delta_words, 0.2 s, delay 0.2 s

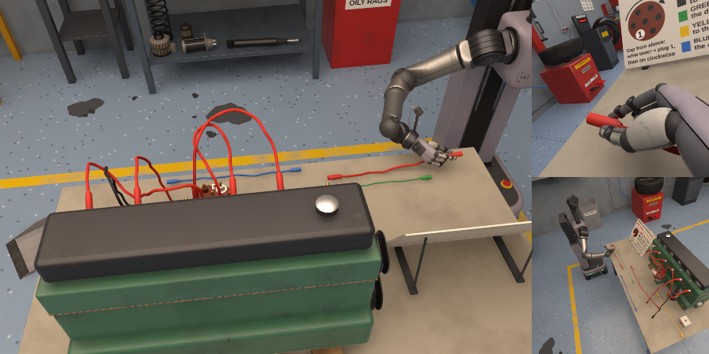R 535 1055 1084, 93 36 8, 9 -1 -100, 0, tips 18 32 105, 18 56 108, 4 29 63, -8 31 84. Base. Camera 1102, -3 72 69, 100 4 0

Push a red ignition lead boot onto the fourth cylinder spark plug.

R left 28 up 75 near 3 tipaway 4 cw 3 tipleft 4t499511495i501495499m500500502r500495494
